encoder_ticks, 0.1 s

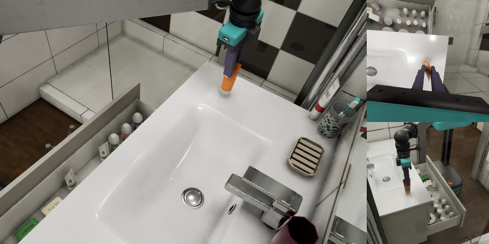R joints 42 96 372 5 -89 54, 749 -599 547, 15 -1 -99, 98 -10 16, 18. Torso joints 630. Camera 98 -784 1059, 59 27 -76, 54 -83 12
2528,3140,372,2110,1037,2660,18,630

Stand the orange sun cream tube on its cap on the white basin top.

2528,3135,372,2110,1042,2659,16,630
